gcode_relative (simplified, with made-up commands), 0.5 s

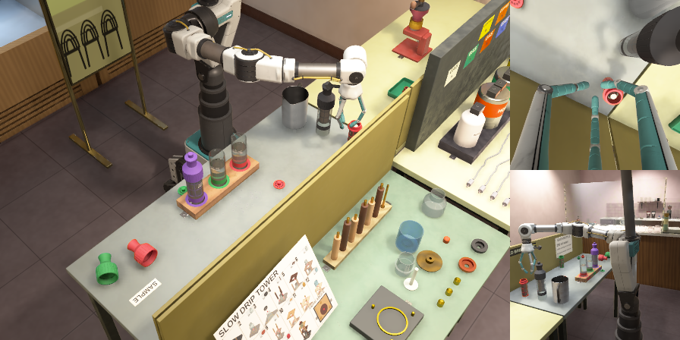R 703 28 156, 1 0 -100, 0 100 0, 27, tips 0 -20 199, 17 10 199, -18 10 200. Base. Camera 1489 -1327 1546, -46 50 -73, 74 67 -1

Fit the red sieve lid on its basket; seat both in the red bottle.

G91 G1 X-23.2 Y-106.4 Z-24.1 A0.0 B0.0 C0.0 S27.2
